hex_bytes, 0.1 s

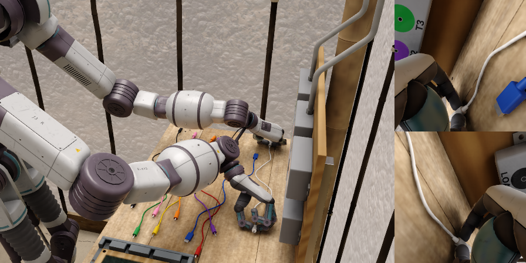R 173 865 846, -9 80 -59, 96 -8 -26, 0, tips 24 44 132, 27 71 135, 8 54 87. L 296 865 1319, 21 80 57, -97 8 24, 0, tips 24 -43 133, 27 -70 135, 9 -54 87. Base. Camera 872, 0 52 85, 100 0 0

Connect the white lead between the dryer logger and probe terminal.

7F88018007F37137FCFFF7F57F580F8008008008008047EB7FA7FD7FA7F56FF7F5FFF8007F27F57FF80D7EA8007FC7EB800800800
